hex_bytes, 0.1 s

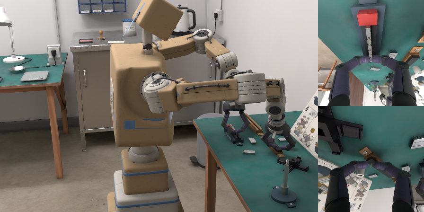R 445 706 1404, 22 91 35, -85 0 52, 13, tips 0 -15 130, 0 15 131. L 303 701 1534, 3 91 -42, 99 3 14, 0, tips 0 9 129, 0 -8 130. Base. Camera 729, -1 35 94, 100 2 0

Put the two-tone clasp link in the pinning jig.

800800800800800800E3B8008008008008008008157FF7F7800800800FFF800800800800800800800800800
